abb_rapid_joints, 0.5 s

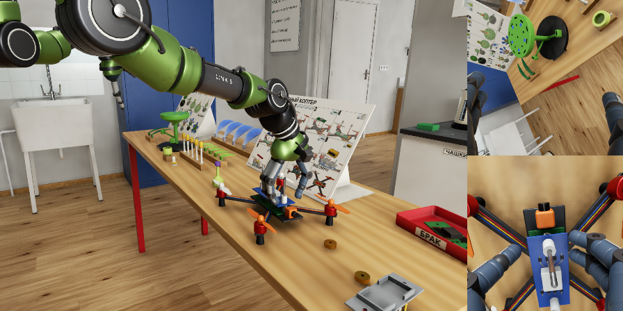R joints -2 12 62 -16 -38 -155, 573 -219 854, -5 0 -100, -97 23 5, 53, tips 0 -36 146, 12 34 147, -12 34 147. L joints 34 0 109 0 -103 0, 482 494 1065, 59 41 -70, -58 -39 -72, 126, tips 0 75 145, 12 -74 147, -12 -74 147. Torso joints 830. Base. Camera 52 -688 1148, 59 76 -27, 79 -62 -1
T_ROB_R: MoveAbsJ [-2.3,12.1,61.6,-16.0,-38.5,-154.9], vmax, fine, tool0;
T_ROB_R: g_MoveTo 53.2;
T_ROB_R: Set_thumb [0.0,-36.0,145.8];
T_ROB_R: Set_index [11.5,34.4,146.9];
T_ROB_R: Set_middle [-11.5,34.2,146.8];
T_ROB_L: MoveAbsJ [34.2,-0.2,109.1,-0.2,-103.1,0.1], vmax, fine, tool0;
T_ROB_L: g_MoveTo 126.1;
T_ROB_L: Set_thumb [0.0,75.2,145.4];
T_ROB_L: Set_index [11.5,-74.1,146.5];
T_ROB_L: Set_middle [-11.5,-74.1,146.5];
Set_torso [829.7];
Set_base [0.0,0.0,0.0];

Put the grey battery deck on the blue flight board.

T_ROB_R: MoveAbsJ [-2.3,9.6,72.2,-13.7,-46.2,-158.0], vmax, fine, tool0;
T_ROB_R: g_MoveTo 53.8;
T_ROB_R: Set_thumb [0.0,-36.3,145.8];
T_ROB_R: Set_index [11.5,34.8,146.9];
T_ROB_R: Set_middle [-11.5,34.9,146.8];
Set_base [0.1,0.0,0.0];
